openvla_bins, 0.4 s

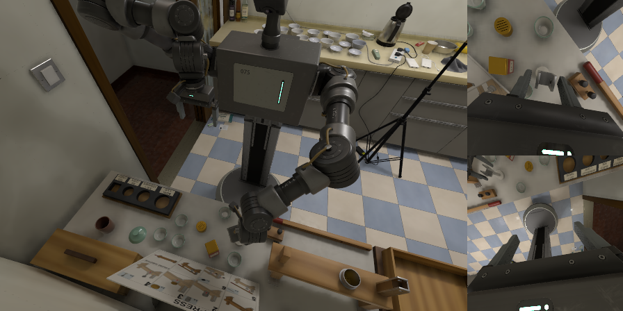R -117 -124 706, -1 63 78, -95 -25 19, 110. L 27 281 791, -12 34 93, 95 -25 21, 53. Base. Camera 924, 1 -63 -78

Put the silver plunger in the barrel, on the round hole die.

128 128 128 128 128 128 255 128 128 128 127 128 128 30 128 128 128
